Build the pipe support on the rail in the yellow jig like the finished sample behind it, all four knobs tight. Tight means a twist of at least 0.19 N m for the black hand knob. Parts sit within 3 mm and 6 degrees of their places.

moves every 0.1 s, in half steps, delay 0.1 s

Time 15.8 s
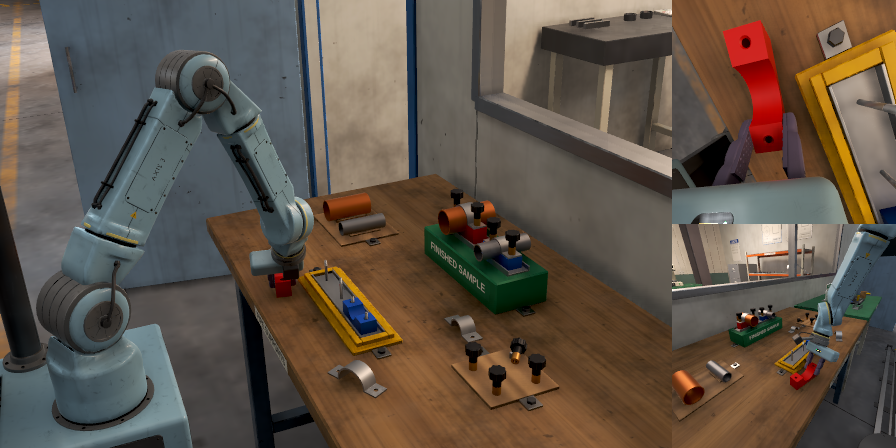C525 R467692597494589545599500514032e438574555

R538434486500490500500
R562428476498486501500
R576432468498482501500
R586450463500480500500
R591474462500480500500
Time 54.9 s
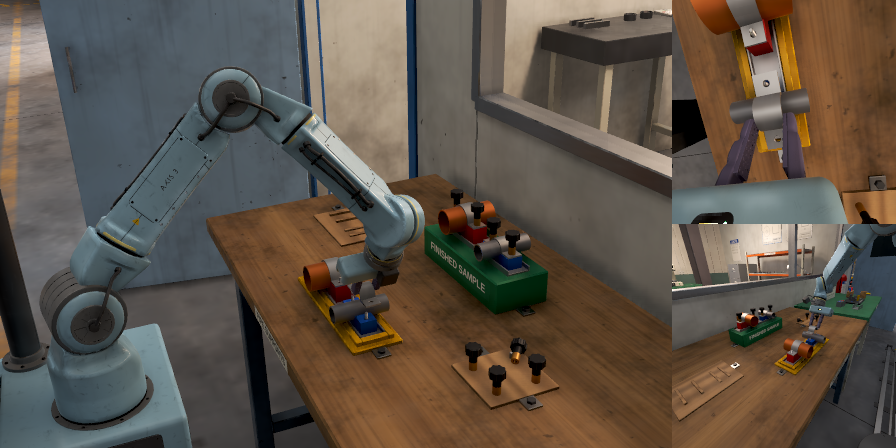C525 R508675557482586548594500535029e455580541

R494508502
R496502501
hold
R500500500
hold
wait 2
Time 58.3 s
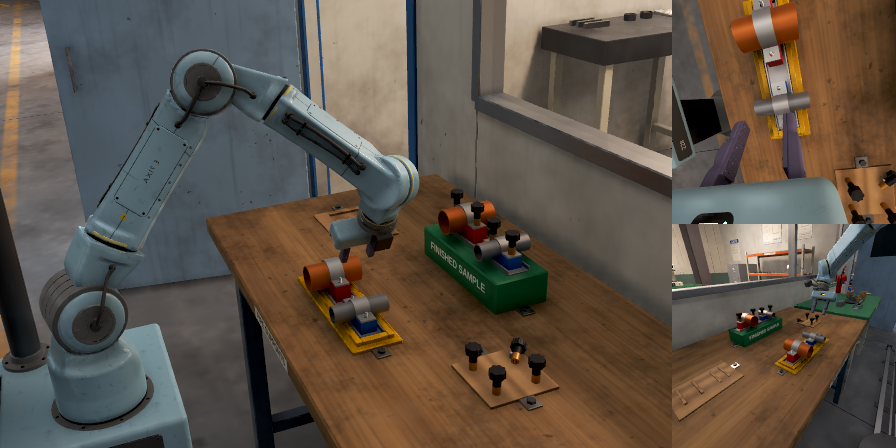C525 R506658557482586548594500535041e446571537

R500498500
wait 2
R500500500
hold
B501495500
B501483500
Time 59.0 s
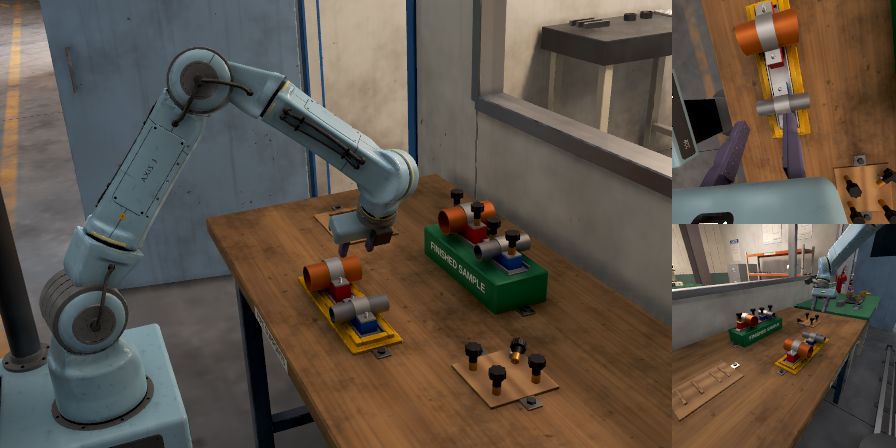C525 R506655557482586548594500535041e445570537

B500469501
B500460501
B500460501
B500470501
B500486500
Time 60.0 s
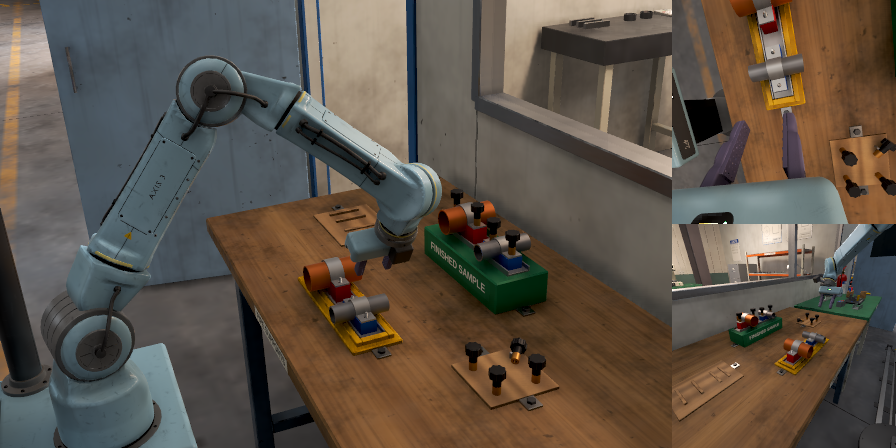C525 R513655539482586548594500535041e452570519

R515510494498492494495
R533520485495480487500
R548528477490466478500
R553532474487456472500
R555532473484450471500
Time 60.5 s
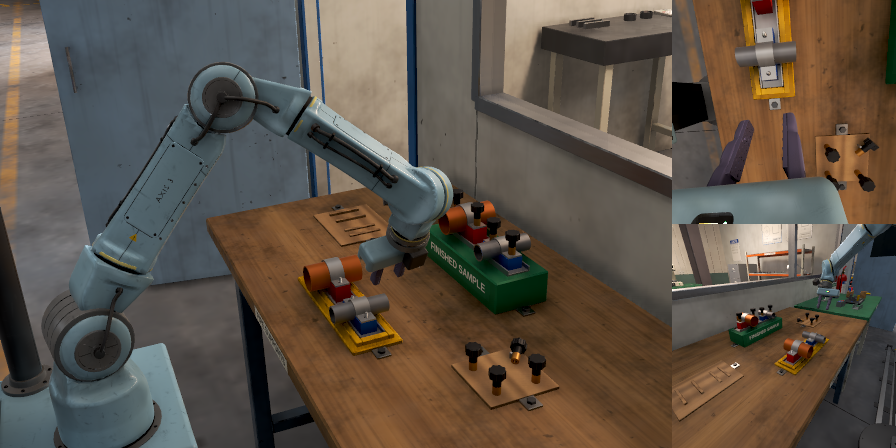C525 R519659536484589542587493549036e457574519

R553532474482446472500
R553530472483444473500
R551530474481444476500
R551532474480444478500
R553532474479446483500
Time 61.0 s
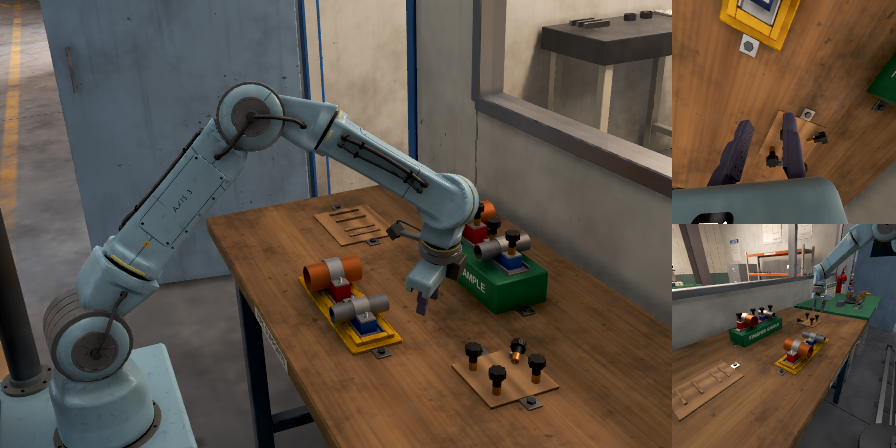C525 R534668529492598521548486587036e466581520

R557536471479446485500
R553540474481452489500
R537536482486468493500
R520530491493484496500
R507516496
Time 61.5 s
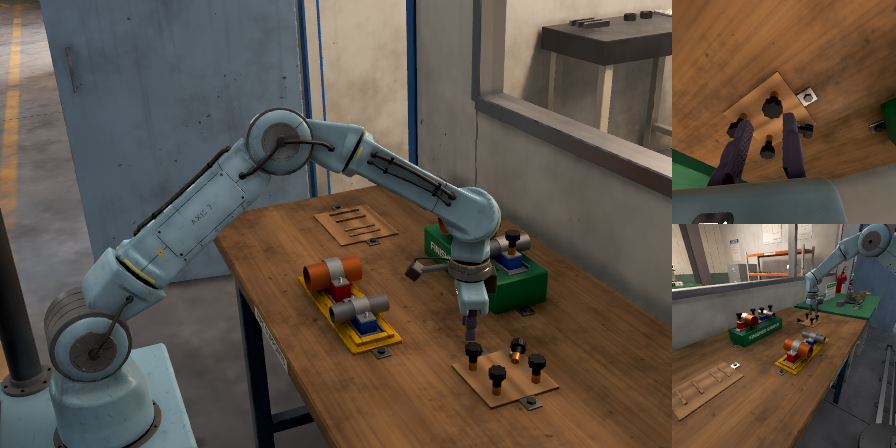C525 R548678522499600501503499600036e475592520

hold
R500500500500500500500
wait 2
R500520500
R500538500
R500538500
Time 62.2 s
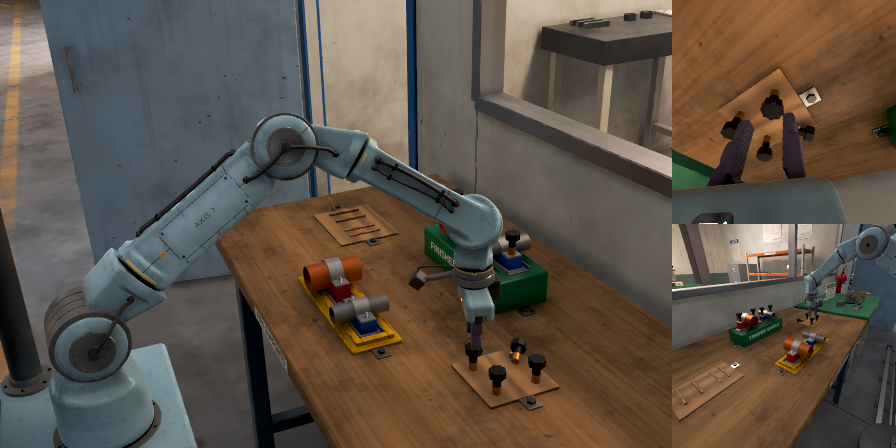C525 R549681522500600500501500600036e476593521

R499526498
R499514498
hold
hold
hold
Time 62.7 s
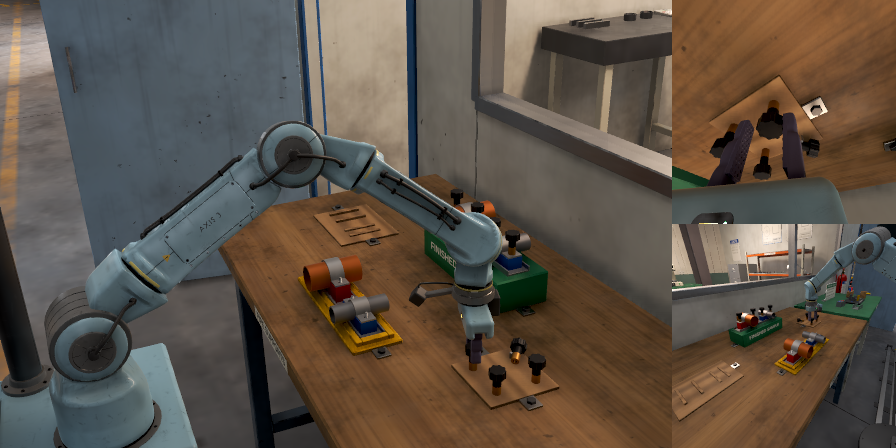C525 R549688522500600500501500600036e478596521

R500500500500500500483
hold
hold
hold
hold
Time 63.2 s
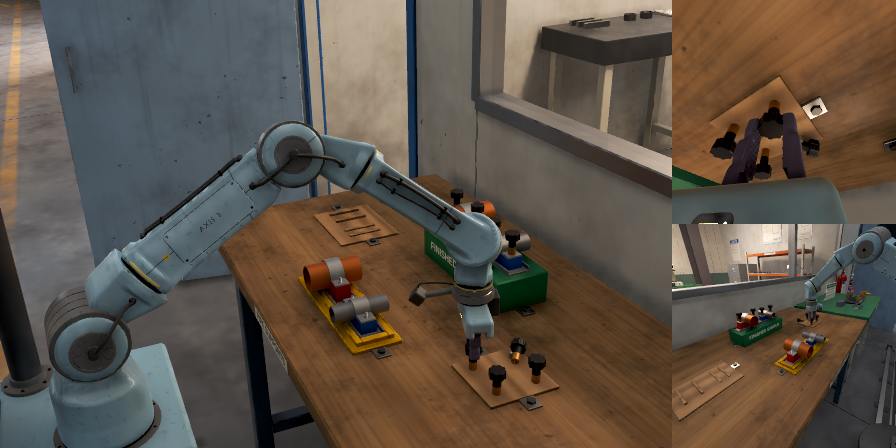C525 R549688521500600500501500600025e478596521

R500500500500500500492
R500494500
R500484500
R500464500500496500500
R500446500500488500500
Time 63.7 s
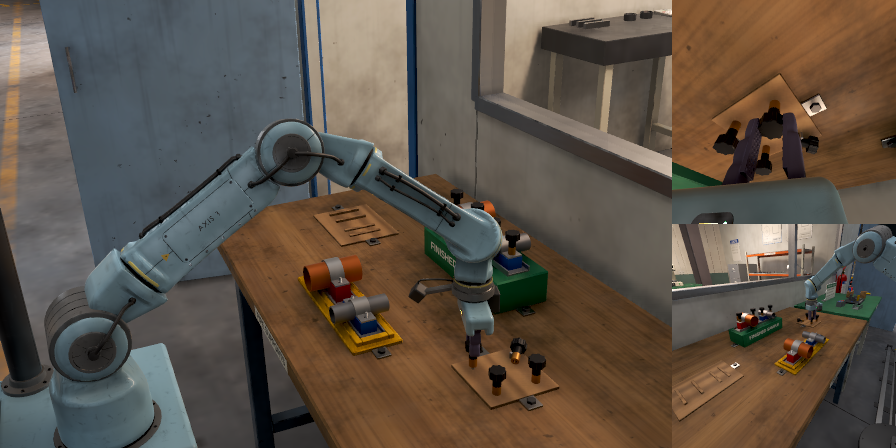C525 R549685521500600500501500600025e477595521

R494428510500474500500
R481418523500458500500e465458499
R464426544500446500500
R448448563499436502500
R439472574499432502500
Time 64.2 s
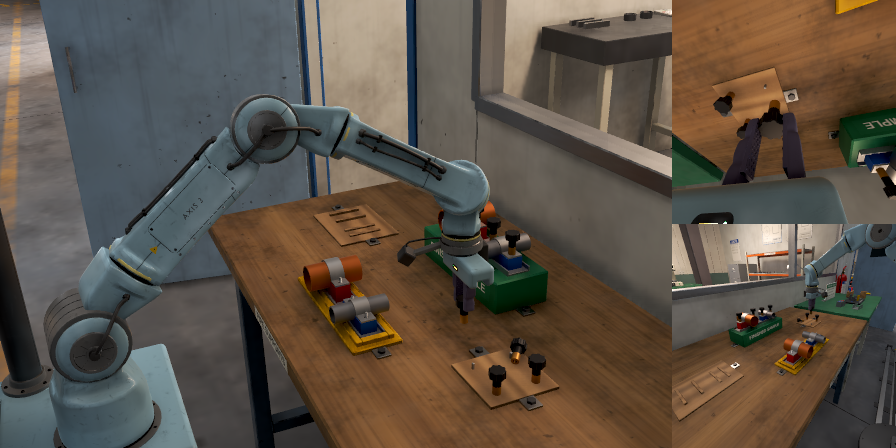C525 R543666529500600500464500593025e469585520

R437490576500430500500
R440498573500430500500
R442500571501430502500
R442500571501428502500
R443500566502430499500
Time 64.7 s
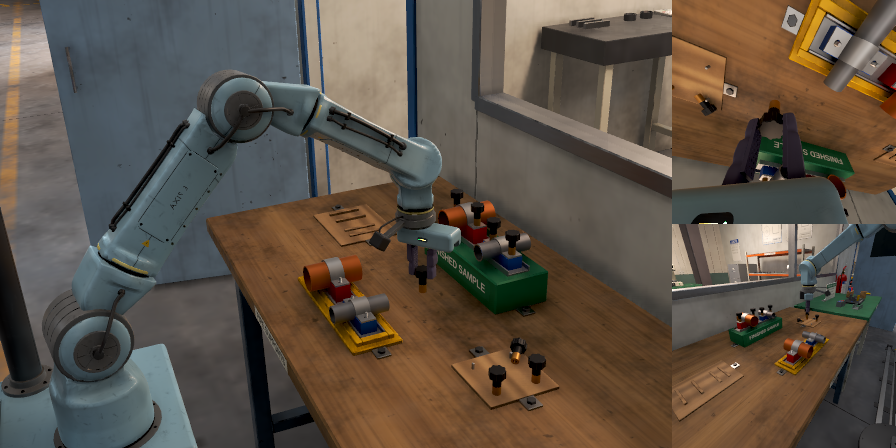C525 R526664549500600500414500551025e459577523

R443500568502430499500
R445500568500428500500
R445500568501430502500
R443500568501430502500
R441500569500430500500
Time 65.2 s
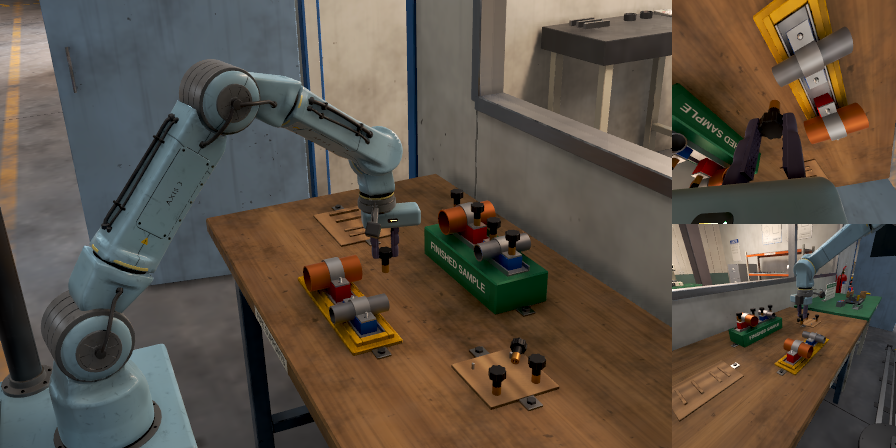C525 R510664568500600500401500484025e453574525

R440500573500430500500
R436500579500430500500
R434502581500434500500
R434510581500438500500
R437522576500444500500e490514542
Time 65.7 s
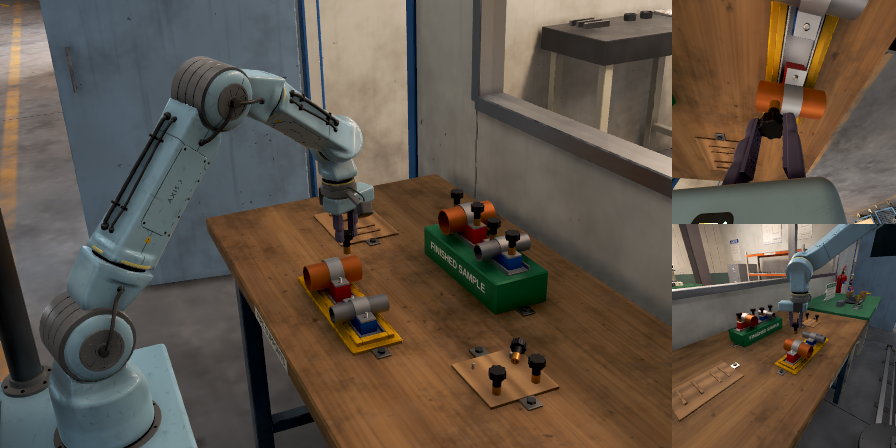C525 R493664588501600500432500427025e449574531

R454532555501460502500
R476536527501476502500
R495528505502490499500
R500516500
R500506500500500500500
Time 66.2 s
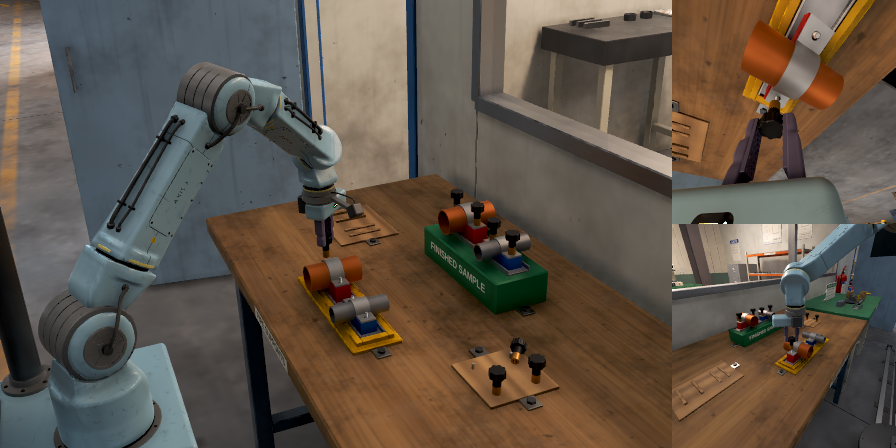C525 R485672598500600500454501411025e449578538

hold
hold
hold
R498502499
R495504497
R498504499
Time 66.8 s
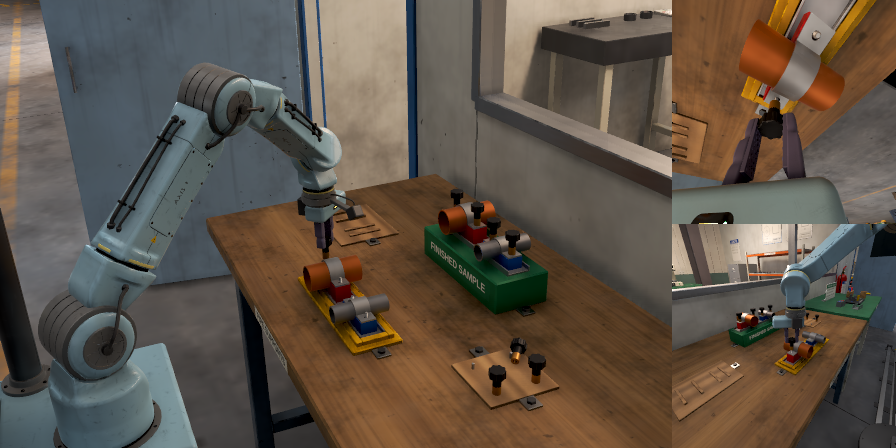C525 R484673598500600500454500411025e450578538

R500506500
R500508500
R500508500
R500508500
R500508500
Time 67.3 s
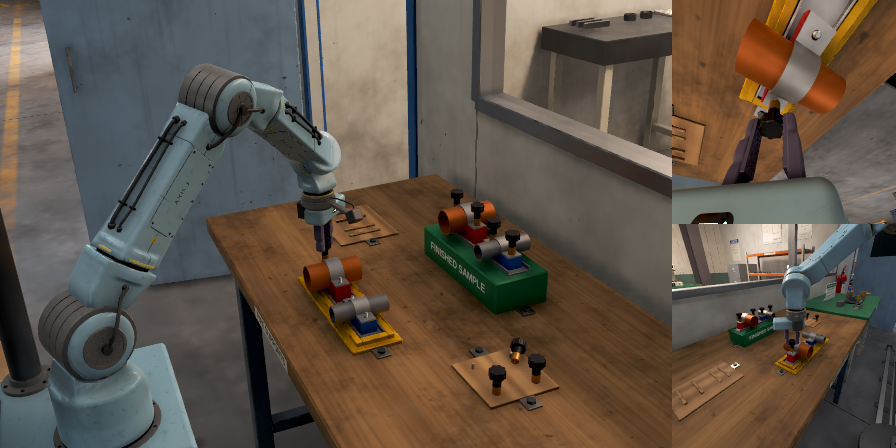C525 R484674598500600500454500411025e450579539

hold
hold
hold
R499500502502526499490
R495500503502554499500
R493500506500580500500
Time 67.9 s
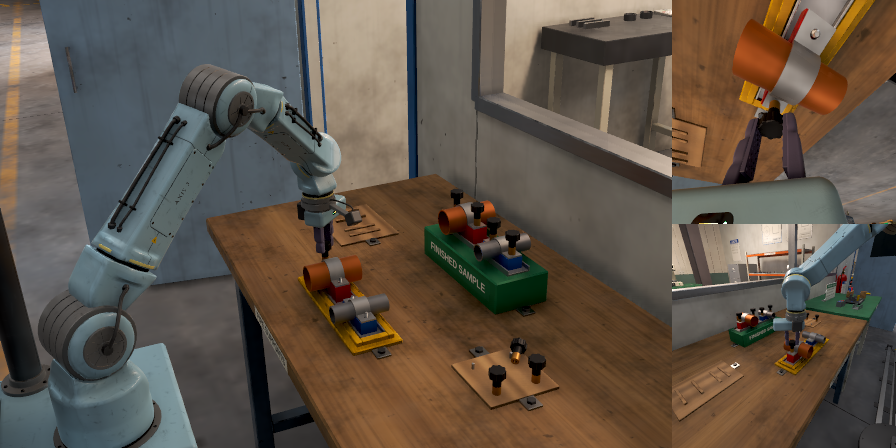C525 R484675598500600500451500413025e450579539

R494500508500602500500
R494500510500610500500
R497500511500612500500
R499500513500612500500
R501500512500612500500
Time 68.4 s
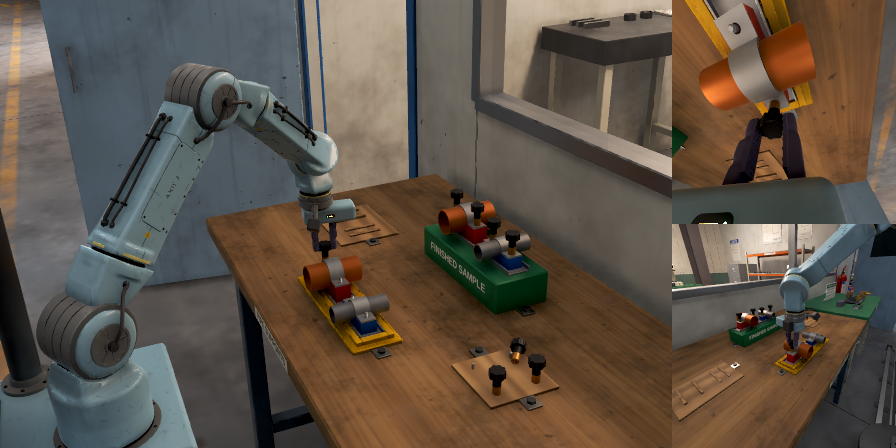C525 R482675600500600500400500491024e443579546

R505500511500612500500e467508533
R507500511500614500500
R508500508499612498500
R510500506499610498500
R511498503500610500500
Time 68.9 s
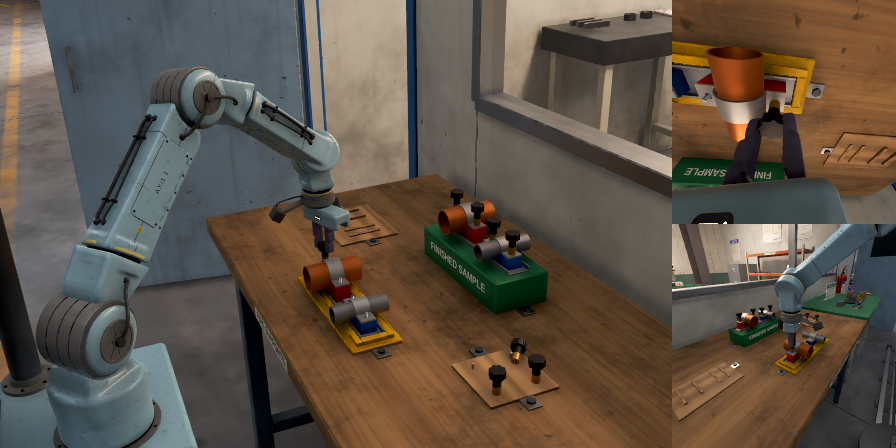C525 R484675603499600501445499583024e435581554

R513498501500610500500
R512498499499612498500
R512498497499614498500
R511498495500612500500
R511498493500610500500
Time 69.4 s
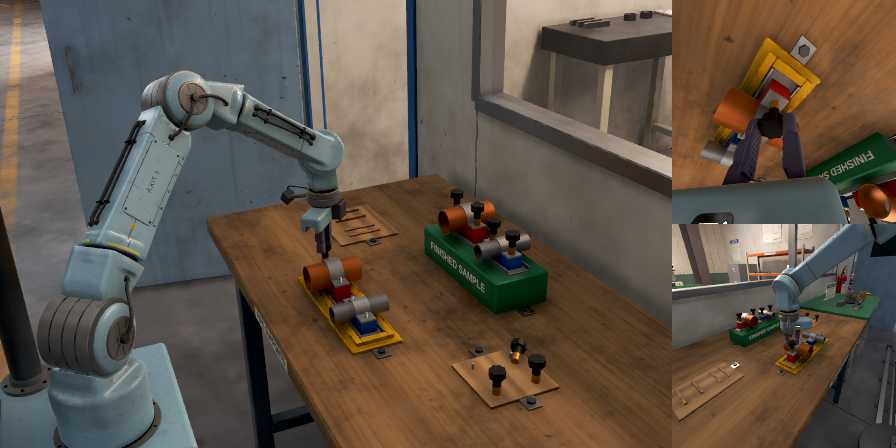C525 R487675604499600501546499589024e429585562

R508498490500612500500e469524531
R505498488500610500500
R503498489500610500500
R501498487500614500500
R497496488500610500500
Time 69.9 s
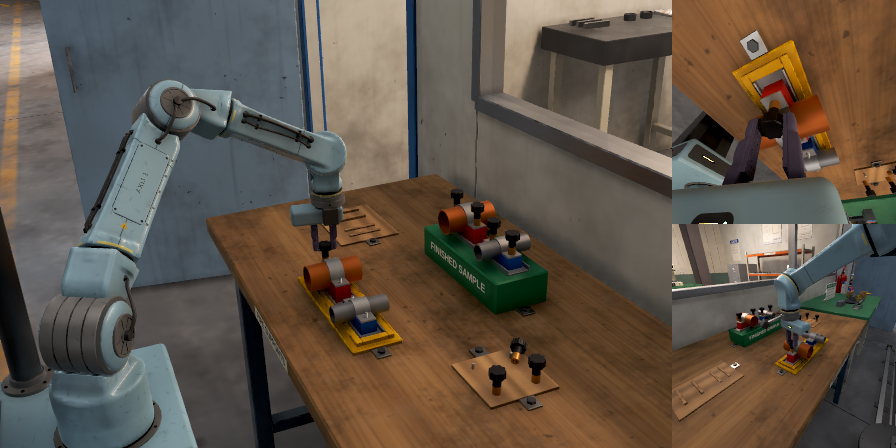C525 R489676601500600501600500503024e421592570

R495496487500612500500
R493496489500612500500
R491496490500612500500
R490496492500610500500
R488496495500608500500
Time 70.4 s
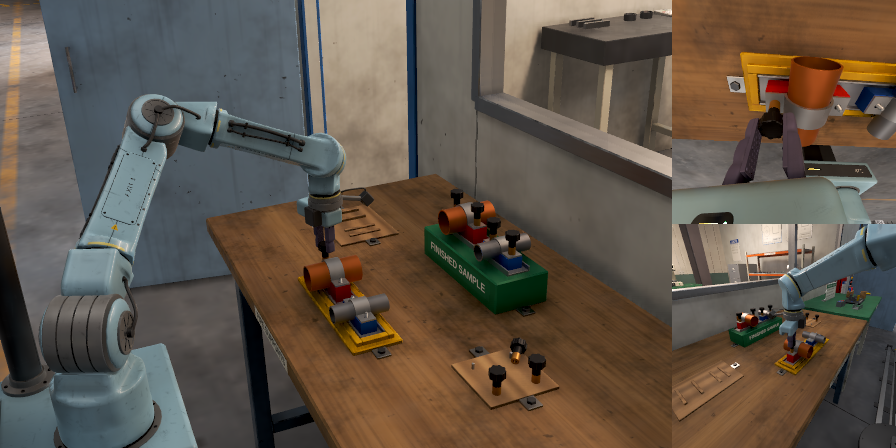C525 R487676598500600501552501414024e412600577

R489496499500592500500e469554531
R492494500500568500500e472566534
R496494501500536500500e483544521
hold
hold
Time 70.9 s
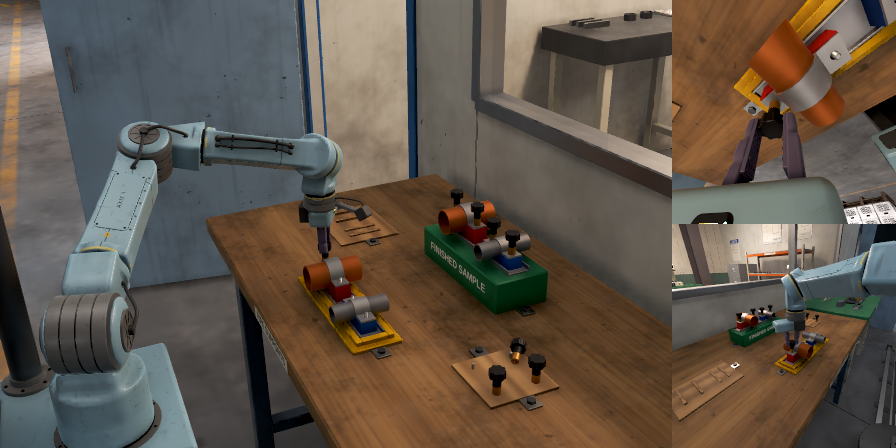C525 R485676598500600501481501402024e405614585

R501496498500474500513
R507496494500444500500
R511496495500418500500
R514502498500398500500
R515502502500388500500
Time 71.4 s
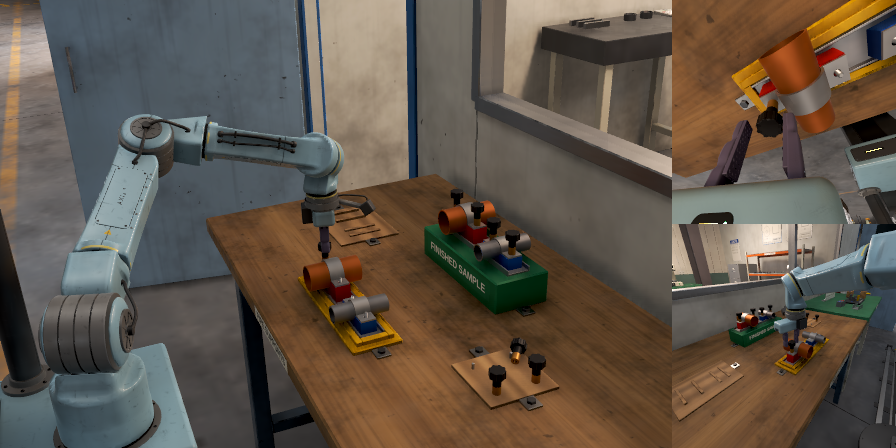C525 R486675597500600501517501402038e408609582

R514500507500386500500
R512500513500388500500
R508500516500390500500
R504500515498388501500e529474476
R500500516498390501500e527476476
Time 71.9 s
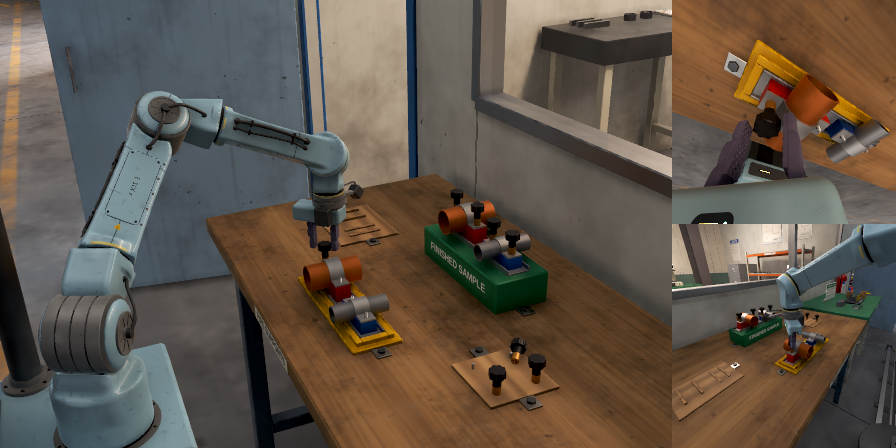C525 R490675600500600501595500469038e417597574

R496500516500390500500e527476476
R494500516501388502500
R489500513498388501500
R488500511500390500500
R486500508500390500500
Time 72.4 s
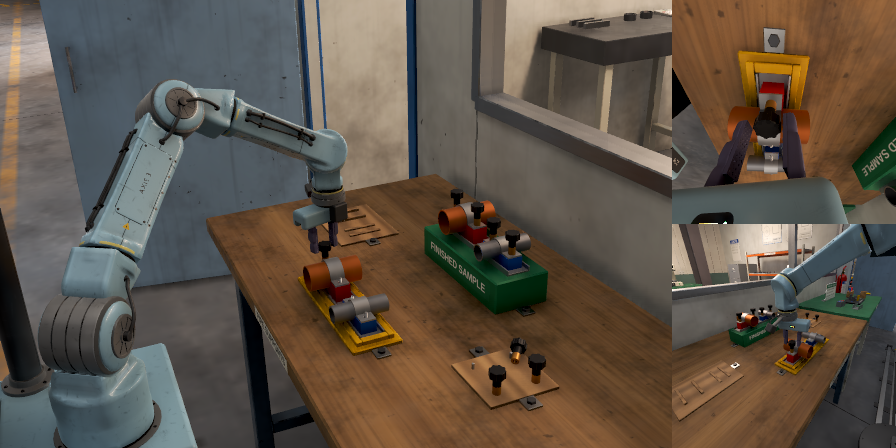C525 R489675604500600501573500568038e424590567

R485500506500388500500
R482500503500386500500
R483500498500388500500
R484500494498390501500e516482475
R485500491500388500500e516482473
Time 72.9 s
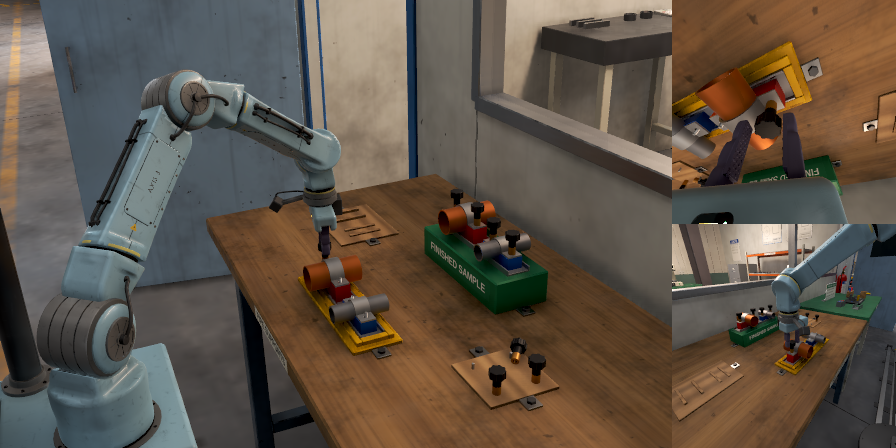C525 R484675605500600501475499597038e430584559

R487502489500388500500
R490500486500390500500
R494500483500388500500
R497500482500388500500
R500500484500390500500
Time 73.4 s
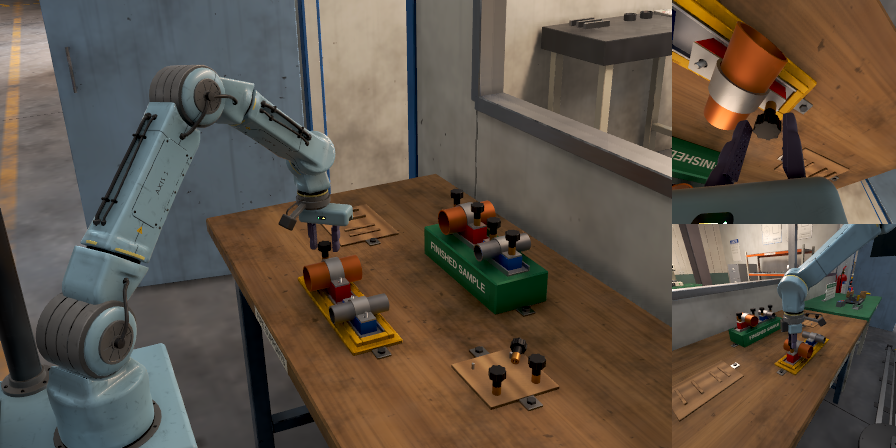C525 R481675602500600501403500525038e437579550

R504500484500388500500
R509500485500388500500
R511500487500390500500
R512502489500388500500e531502475
R514500492500388500500e531506477
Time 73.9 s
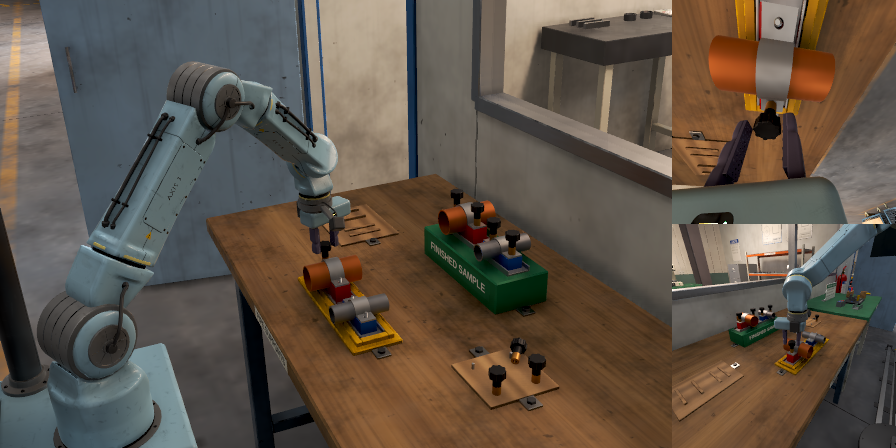C525 R483675597500600501432500427038e446578541

R516500498500392500500e534510479
R517500502501396502500e534514481
R512502505501412502500
R508502508500432500500
R503500505500460500500
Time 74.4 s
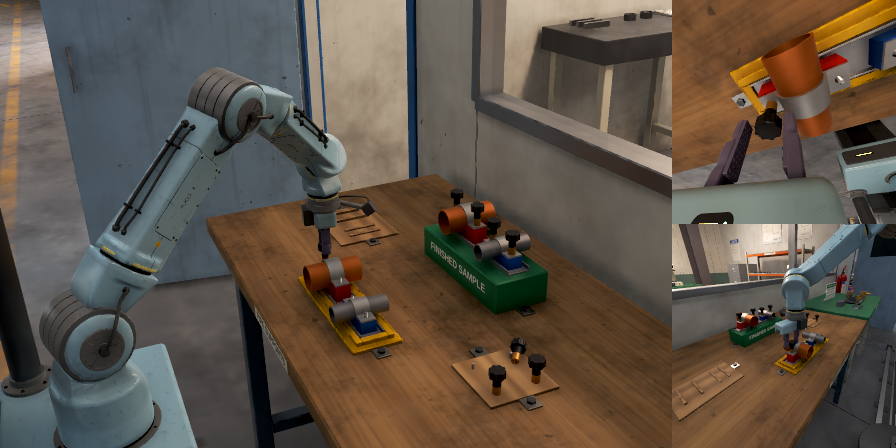C525 R487675597500600501523501403038e454581536

hold
R500500500
hold
R500500500500504500480
R498500499500524500500
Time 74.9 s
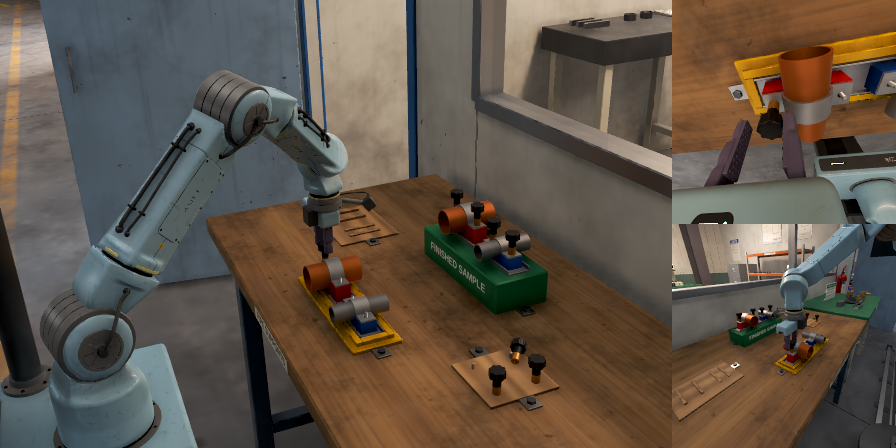C525 R487675598500600501540501408038e456581536

R494500500500550500500
R488500501500576500500
R488500501500596500500
R486500504500606500500
R487500505500610500491
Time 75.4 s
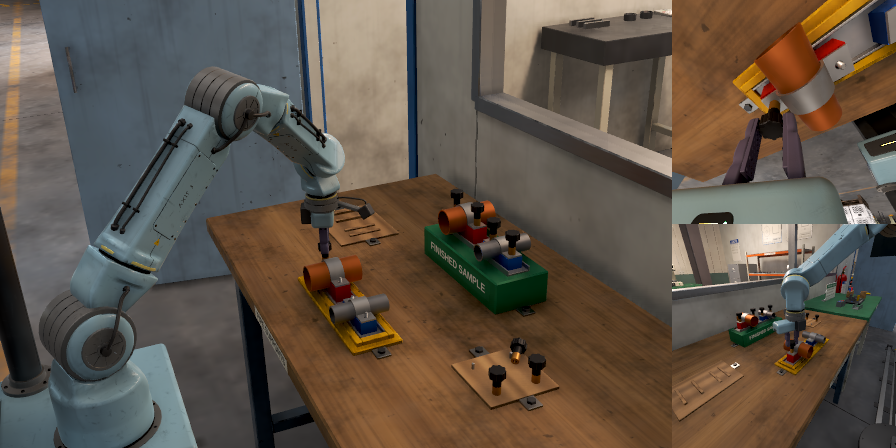C525 R485675598500600501486501401024e451580538

R489500507500614500500
R490500509500614500500
R493498512500614500500e461498533
R495498514500612500500
R499498513500612500500
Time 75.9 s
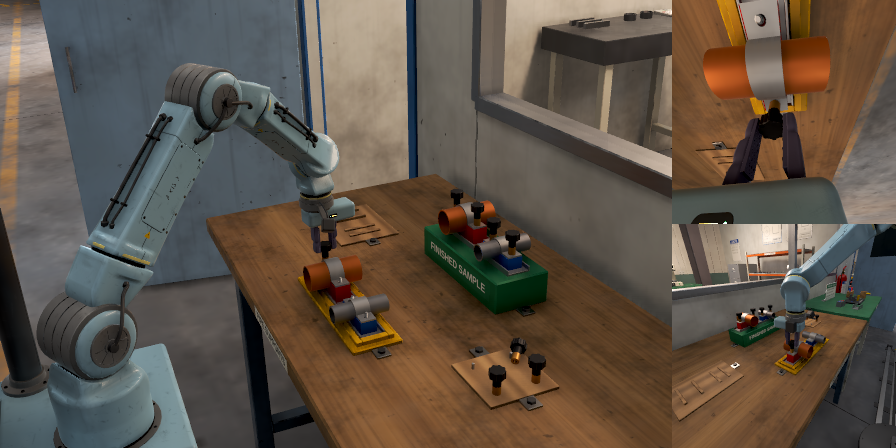C525 R483676599500600501407500464024e442578545

R502498514500614500500
R504498514500614500500
R507498511500612500500
R509498510500614500500
R510498508500612500500e470518535
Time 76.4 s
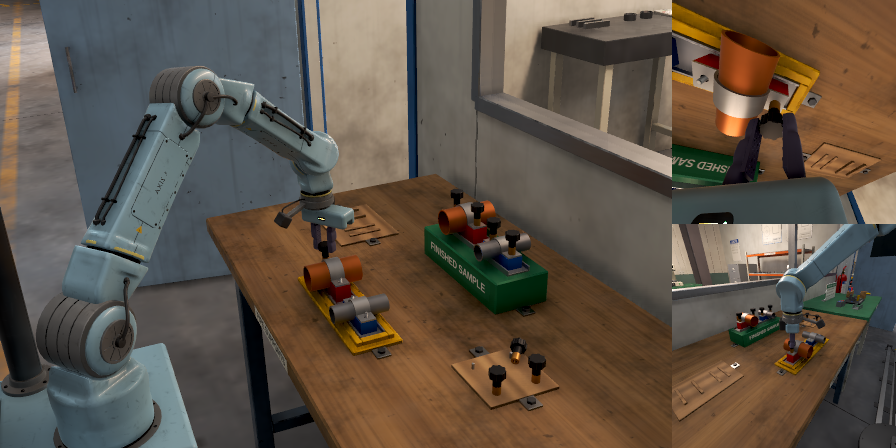C525 R483676603500600501424499565024e435581554

R512498505500612500500
R513498503500612500500
R512496499500612500500
R514496496500612500500
R511496493500612500500
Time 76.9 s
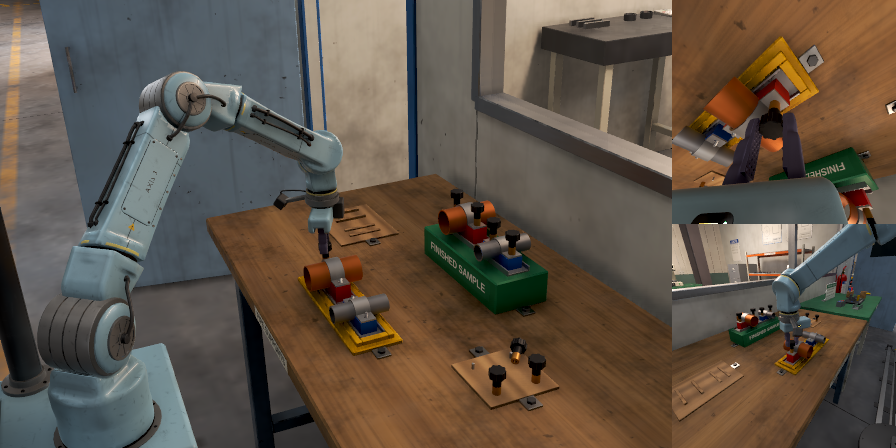C525 R486676604500600501521499598024e427586562

R510496491500614500500
R508496490500610500500
R507496488500612500500e471528530
R503496487500612500500
R500496485500612500500
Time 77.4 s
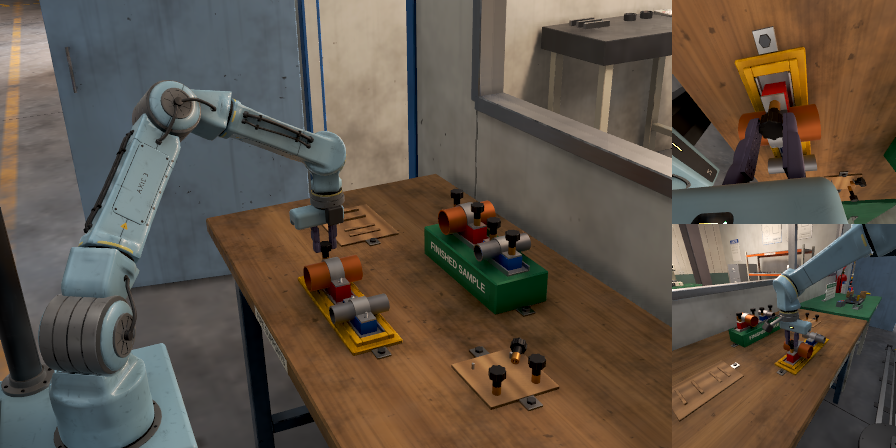C525 R488676602499600501596500529024e421593570

R496494486500612500500
R495494487500612500500
R493494489500610500500
R491496490500614500500
R490496494500610500500
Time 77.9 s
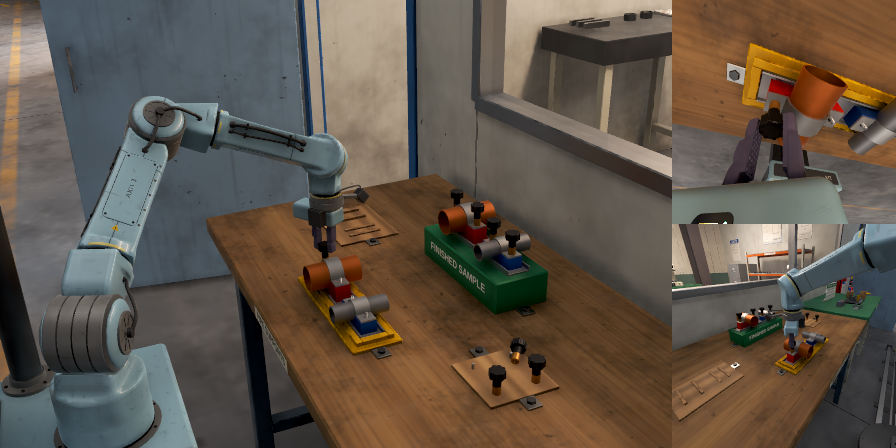C525 R488676599499600501571501430024e413601578

R489494497500610500500
R489494499500594500500e469546525
R489494499499572498500e477546523
R494496500499542498500e485532514
R498494501
